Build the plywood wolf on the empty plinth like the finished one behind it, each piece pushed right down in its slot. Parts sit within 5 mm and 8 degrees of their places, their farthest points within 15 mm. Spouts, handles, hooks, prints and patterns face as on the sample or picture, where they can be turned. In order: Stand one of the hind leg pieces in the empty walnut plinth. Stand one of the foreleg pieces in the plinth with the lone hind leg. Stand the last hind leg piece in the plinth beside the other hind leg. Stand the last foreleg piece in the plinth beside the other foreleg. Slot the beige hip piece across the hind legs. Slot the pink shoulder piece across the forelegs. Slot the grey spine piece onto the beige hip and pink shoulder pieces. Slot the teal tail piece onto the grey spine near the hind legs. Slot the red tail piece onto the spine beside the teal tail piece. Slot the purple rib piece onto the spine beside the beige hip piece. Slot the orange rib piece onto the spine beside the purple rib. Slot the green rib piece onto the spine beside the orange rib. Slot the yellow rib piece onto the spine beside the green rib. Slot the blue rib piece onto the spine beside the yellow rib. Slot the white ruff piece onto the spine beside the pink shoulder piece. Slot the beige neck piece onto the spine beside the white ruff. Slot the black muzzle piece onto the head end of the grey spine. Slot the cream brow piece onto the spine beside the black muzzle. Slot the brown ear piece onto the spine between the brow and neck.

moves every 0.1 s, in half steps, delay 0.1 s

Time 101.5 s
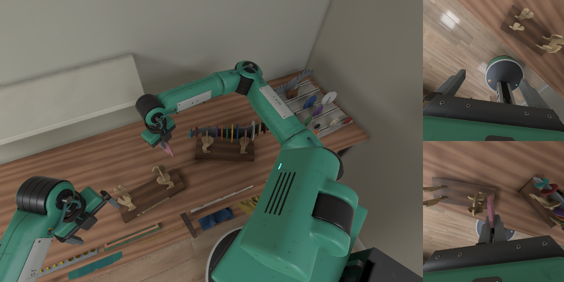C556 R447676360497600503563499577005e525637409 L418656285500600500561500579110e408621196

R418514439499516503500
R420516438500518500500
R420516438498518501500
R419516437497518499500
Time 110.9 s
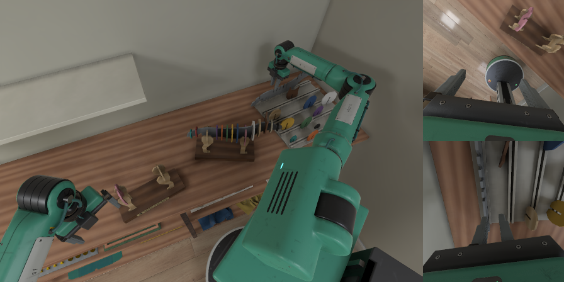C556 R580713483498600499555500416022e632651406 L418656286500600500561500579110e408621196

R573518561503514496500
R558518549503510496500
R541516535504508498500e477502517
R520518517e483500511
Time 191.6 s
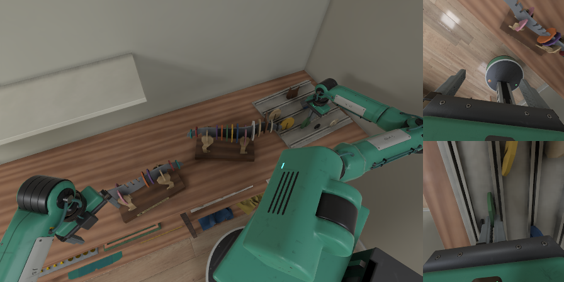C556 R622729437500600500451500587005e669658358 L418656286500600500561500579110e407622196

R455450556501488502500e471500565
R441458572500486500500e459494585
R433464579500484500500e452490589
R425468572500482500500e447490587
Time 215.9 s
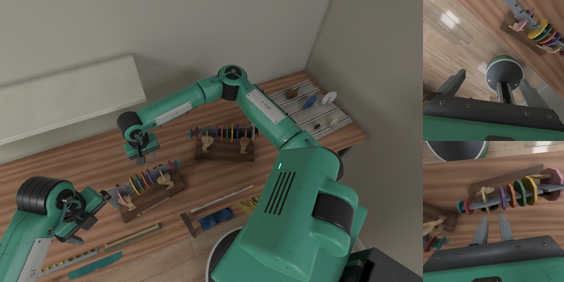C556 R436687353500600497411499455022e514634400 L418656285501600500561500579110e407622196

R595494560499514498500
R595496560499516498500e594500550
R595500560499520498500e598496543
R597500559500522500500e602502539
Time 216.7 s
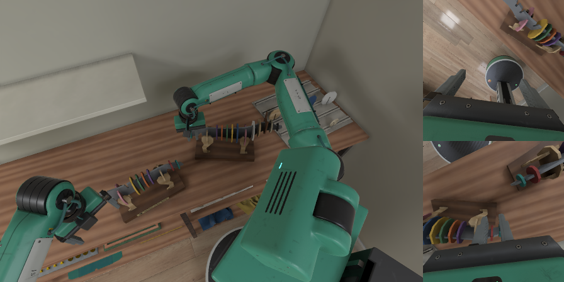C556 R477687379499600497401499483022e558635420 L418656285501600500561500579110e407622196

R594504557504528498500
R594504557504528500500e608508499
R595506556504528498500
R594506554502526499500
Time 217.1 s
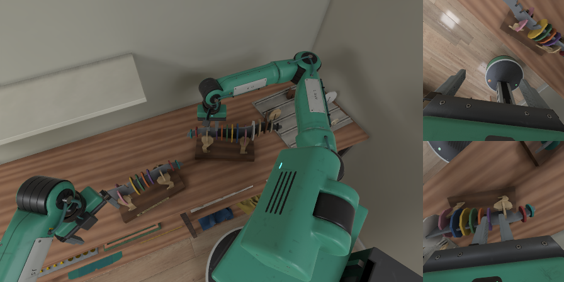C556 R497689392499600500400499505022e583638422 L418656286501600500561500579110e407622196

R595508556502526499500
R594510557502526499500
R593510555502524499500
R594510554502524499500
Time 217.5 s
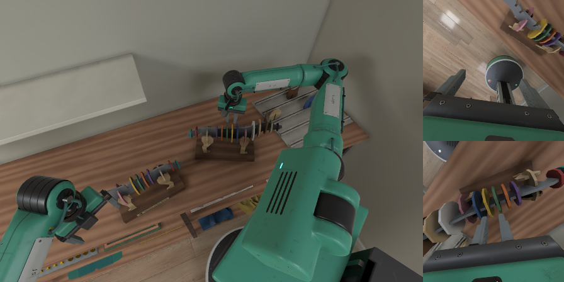C556 R518691405499600501403499524022e607643418 L418656286500600500561500579110e407622196

R594512554502524499500
R593512552502522499500
R593512552500522500500
R593514552499522498500
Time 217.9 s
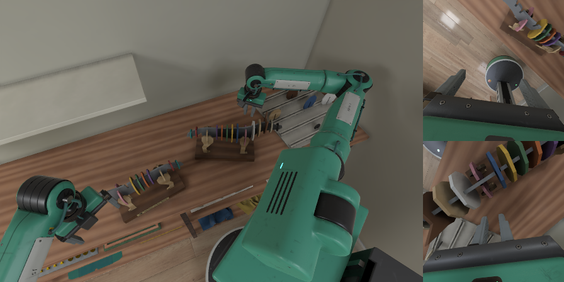C556 R538694417500600502409499541022e628648408 L418656286500600500561500579110e407622196

R595516551499520498500
R592516551500518500500e559520448
R593518552498518501500e552522450
R593518552498518501500e545520453
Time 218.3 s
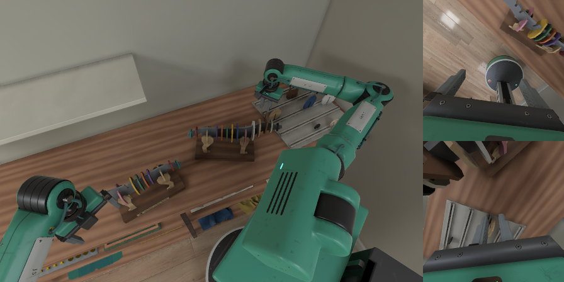C556 R559698429500600500416499554022e644652396 L418656286500600500561500579110e407622196

R592518551500518500500e540512456
R593518548500520500500e535510459
R592516551500520500500e529510464
R592516551502518499500e523508470
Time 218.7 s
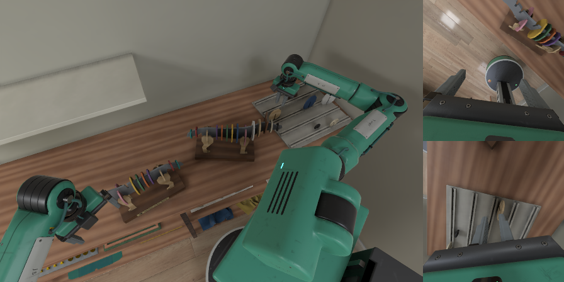C556 R579702441499600499425499566022e653656386 L418656286500600500561500579110e407622196

R594518550502518499500e518504475
R595518551500518500500e516502478
R592516551502518499500e509506486
R594516550502520499500
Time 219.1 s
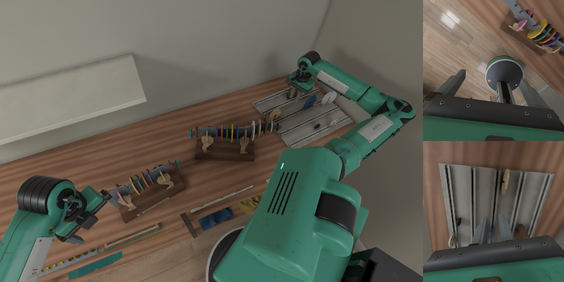C556 R600707452498600499434500575022e658657380 L418656286500600500561500579110e407622196

R592518551502520499500
R594518550501518497500e497502504
R589518548501518497500
R586520547502518499500
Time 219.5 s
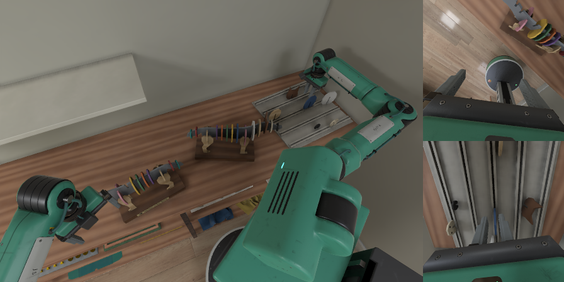C556 R621711463499600499446500584022e659658378 L418656286500600500561500579110e407622196

R570518538502514499500
R550516526502510499500
R525518514
R508520502e497504504
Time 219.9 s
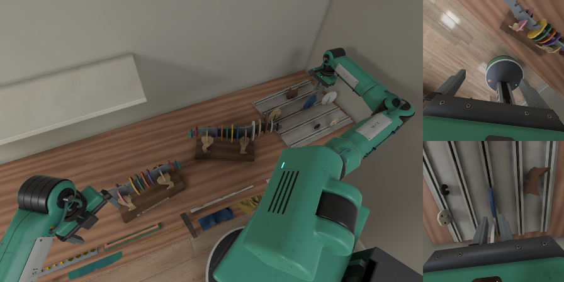C556 R634716471499600500455500589022e657657380 L418656286500600500561500579110e407622196

R501512497e498510501
Re498506501
R499496498
hold
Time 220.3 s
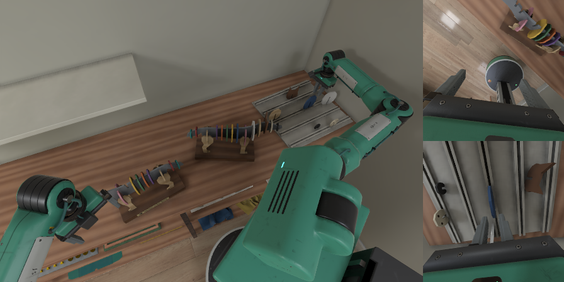C556 R635718471499600500454500589022e657658381 L418656286500600500561500579110e407621196

hold
R499496498
R496496497
R495496496
R495496496
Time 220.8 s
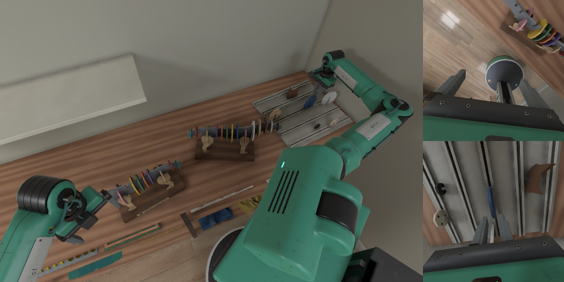C556 R634718471499600500454500589022e657658381 L418656286500600500561500579110e407621196

hold
hold
hold
R501516497
R502534495
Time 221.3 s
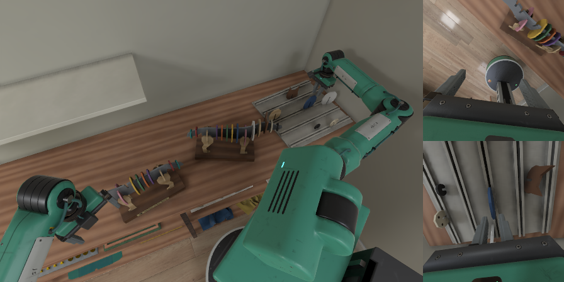C556 R634718471499600500454500589022e657658381 L418656286500600500561500579110e407621196

R502540495
R501536497
R501520497
R501504497
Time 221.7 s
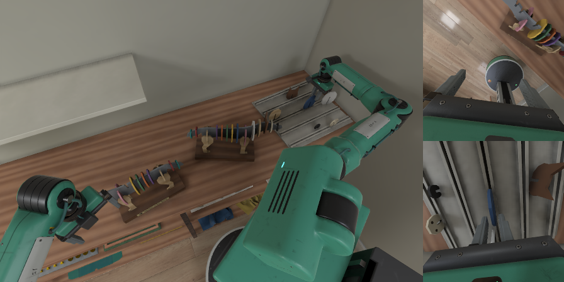C556 R634727471499600500454500589022e657657381 L418656286500600500561500579110e407621196

hold
R501496497502500499478
hold
hold
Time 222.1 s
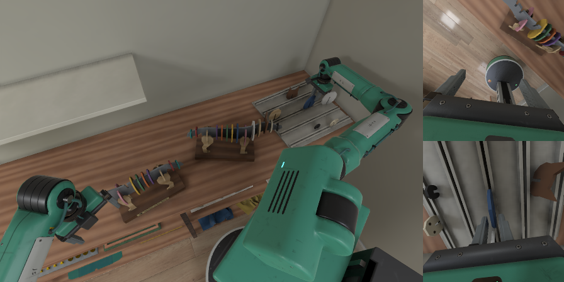C556 R634727471500600500454499589018e657657381 L418656286500600500561500579110e407621196

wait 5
R501498497
hold
hold
R501480497
R498460496e503504496
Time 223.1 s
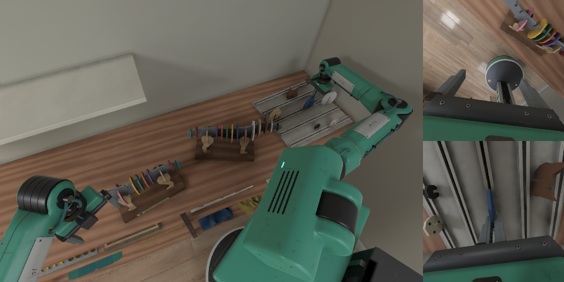C556 R634727471500600501454499589005e657657381 L418656286500600500561500579110e407621196

R489440488500496500500e505506493
R477428478500488500500
R457436462500480500500
R438452447499474498500
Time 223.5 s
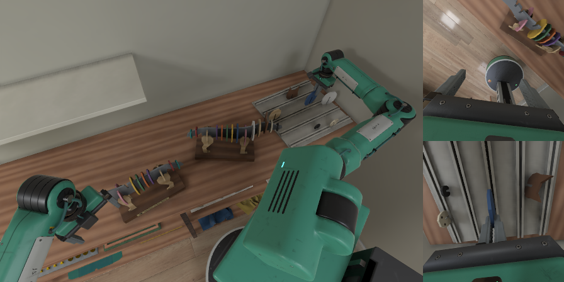C556 R631714468500600501449499586005e658658379 L418656286500600500561500579110e407621196

R428472436501472497500e514502479
R424490429501474497500e513512477
R428504428500474500500
R432514432497476504500
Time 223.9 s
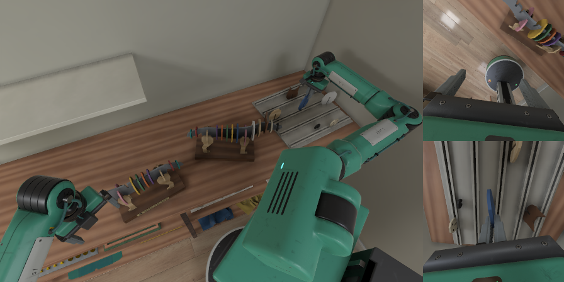C556 R615710454502600502433500574005e662658374 L418656286500600500561500579110e407622196

R449524446496482505500
R467526463496488505500e501508497
R483516482e500504500
R495504491498498501500e497504504
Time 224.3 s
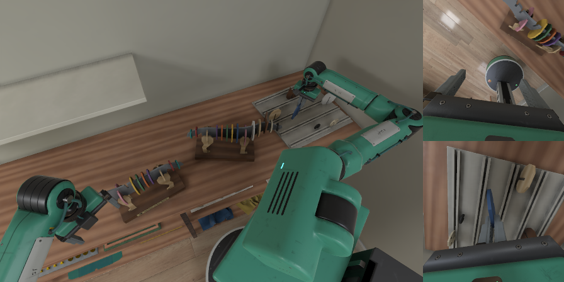C556 R605715445499600500424500565005e663659371 L418656286500600500561500579110e407622196

R501498497500498500500e497502504
Re497500504
hold
E498500
E482500
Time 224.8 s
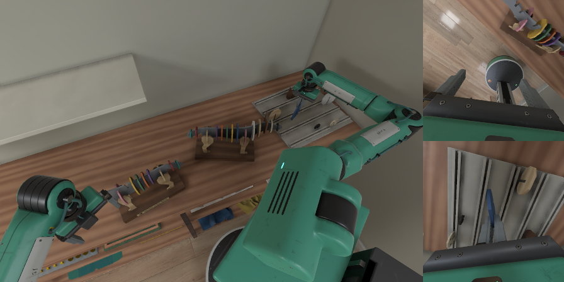C556 R605715445499600500424500565005e663659371 L418656286500600500561500579110e407622196

E453500
E419499
E392499
E380499
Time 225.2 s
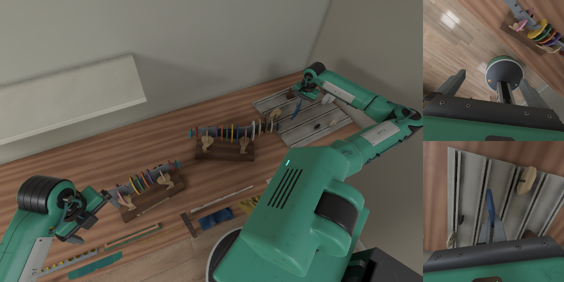C556 R605715445499600500424500565005e663659371 L418656286500600500561500579110e407622196

E385499
E408499
E443500
hold
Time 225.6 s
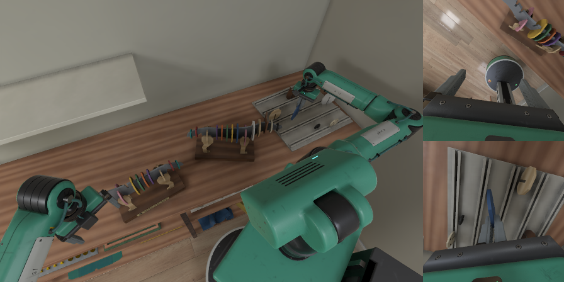C556 R605715445499600500424500565005e663659371 L418656286500600500561500579110e407622196

hold
hold
hold
hold
hold
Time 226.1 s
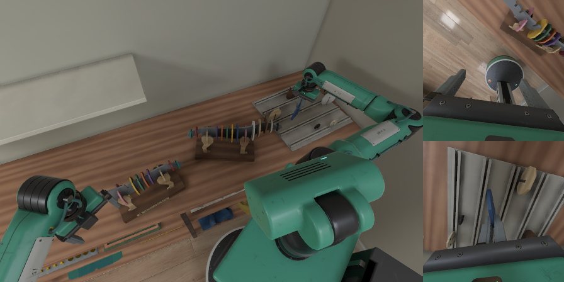C556 R605715445499600500424500565005e663659371 L418656286500600500561500579110e407622196

B500501501
B503509505
B508523511
B512536516
B514541519
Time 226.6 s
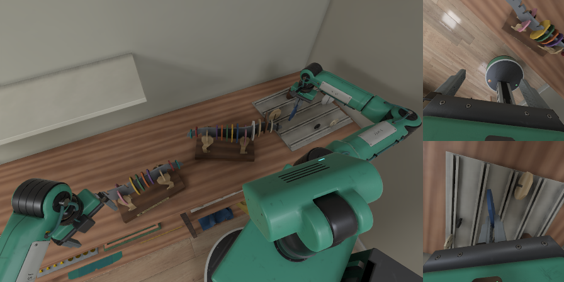C556 R600716444499600499423499563005e657659370 L415655282500600499560501580110e405622191

B513538518
B509525512
hold
hold
